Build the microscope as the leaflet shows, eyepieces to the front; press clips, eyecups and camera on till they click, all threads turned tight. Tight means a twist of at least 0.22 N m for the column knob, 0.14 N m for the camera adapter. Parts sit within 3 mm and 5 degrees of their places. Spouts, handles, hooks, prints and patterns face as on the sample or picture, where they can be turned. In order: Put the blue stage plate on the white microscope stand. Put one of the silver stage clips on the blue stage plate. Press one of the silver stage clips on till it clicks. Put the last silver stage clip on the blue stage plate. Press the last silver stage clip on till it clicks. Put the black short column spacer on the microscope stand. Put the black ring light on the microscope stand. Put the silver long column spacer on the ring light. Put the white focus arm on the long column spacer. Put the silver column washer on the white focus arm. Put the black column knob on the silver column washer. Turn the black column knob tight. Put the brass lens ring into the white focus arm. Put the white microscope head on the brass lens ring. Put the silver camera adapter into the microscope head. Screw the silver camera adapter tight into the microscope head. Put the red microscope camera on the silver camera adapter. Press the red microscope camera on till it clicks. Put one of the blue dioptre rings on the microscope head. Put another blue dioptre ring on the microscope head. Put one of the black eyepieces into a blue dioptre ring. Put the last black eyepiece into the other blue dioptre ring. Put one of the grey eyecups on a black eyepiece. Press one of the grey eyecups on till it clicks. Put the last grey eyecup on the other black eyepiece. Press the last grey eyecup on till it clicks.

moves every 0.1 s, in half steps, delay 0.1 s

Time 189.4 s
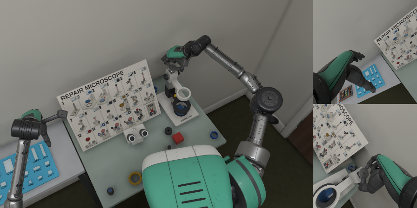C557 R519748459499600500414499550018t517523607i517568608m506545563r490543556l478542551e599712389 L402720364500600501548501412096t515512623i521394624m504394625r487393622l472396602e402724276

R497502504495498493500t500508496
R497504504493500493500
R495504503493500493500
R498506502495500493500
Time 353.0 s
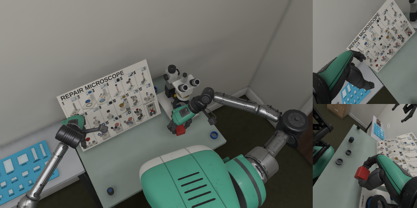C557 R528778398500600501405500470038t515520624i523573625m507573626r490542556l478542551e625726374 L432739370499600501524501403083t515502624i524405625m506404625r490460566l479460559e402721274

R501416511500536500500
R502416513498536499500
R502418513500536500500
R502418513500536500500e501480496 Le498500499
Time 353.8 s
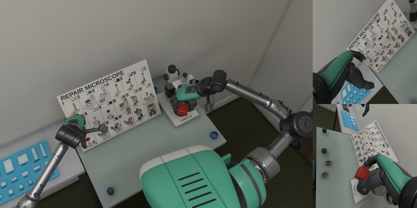C557 R528742403500600501403499523038t515520624i523573625m507573626r490542556l478542551e627721371 L432739370499600501524501403083t515502624i524405625m506404625r490460566l479460559e402721274

R501426522500538500500
R503432528500536500500e480460508
R503442539500536500500e480462508
R505452548500536500500
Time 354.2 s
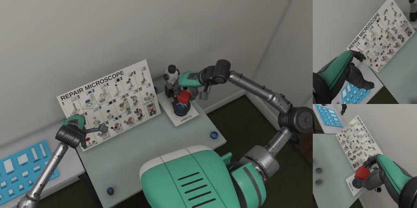C557 R529727409500600501413499549038t515520624i523573625m507573626r490542556l478542551e624714373 L432739370499600501524501403083t515502624i524405625m506404625r490460566l479460559e402721274

R505462559500536500500
R506470568500536500500
R506478574501536498500
R505484576501536498500
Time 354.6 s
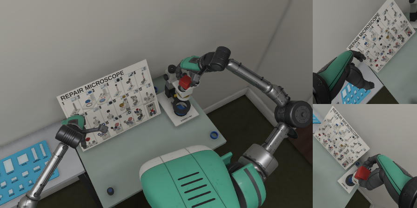C557 R530720420499600500427500568038t515520624i523573625m507573626r490542556l478542551e619708375 L432739370499600501524501403083t515502624i524405625m506404625r490460566l479460559e402722274

R507488572502534501500
R506496563502528501500e478482509
R504512544500520500500e488490504
R502526524501512498500 Le501494498
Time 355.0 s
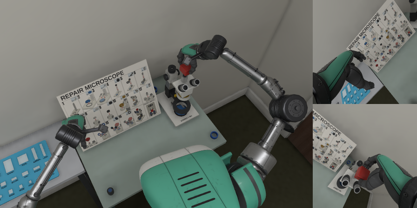C557 R531718436500600500447500585038t515520624i523573625m507573626r490542556l478542551e613704378 L432739370499600501524501403083t515502624i524405625m506404625r490460566l479460559e402722274

R502526511
R501516503502500501500
hold
hold
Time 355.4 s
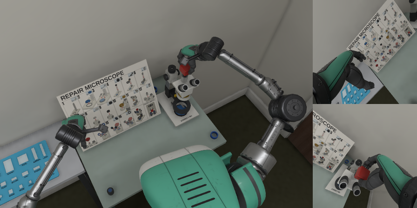C557 R531722439500600500450500587038t515520624i523573625m507573626r490542556l478542551e613705379 L432739370499600501524501403083t515502624i524405625m506404625r490460566l479460559e402721274

hold
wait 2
R499502497503500499500
R497504497503500497500
R496506499
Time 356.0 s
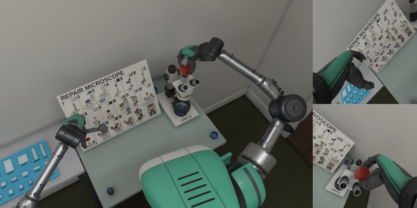C557 R531723439500600501450499586038t515520624i523573625m507573626r490542556l478542551e613705379 L432739370499600501524501403083t515502624i524405625m506404625r490460566l479460559e402721274

R498504499
R500504500
R500502500
hold
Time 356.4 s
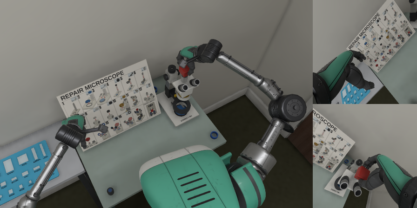C557 R531724438501600502450499586038t515520624i523573625m507573626r490542556l478542551e613705379 L432739370499600501524501403083t515502624i524405625m506404625r490460566l479460559e402721274

hold
R501500498
R501500496
R503500499
Ri500496500m499493498r500501500
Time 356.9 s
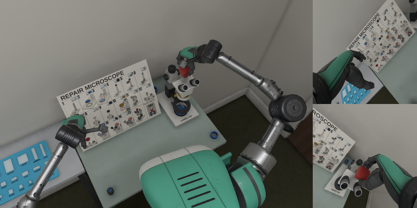C557 R531724438501600502450499586038t515520624i523573625m507573626r490542556l478542551e614705379 L432739370499600501524501403083t515502624i524405625m506404625r490460566l479460559e402721274

hold
R499500502
R500502500
hold
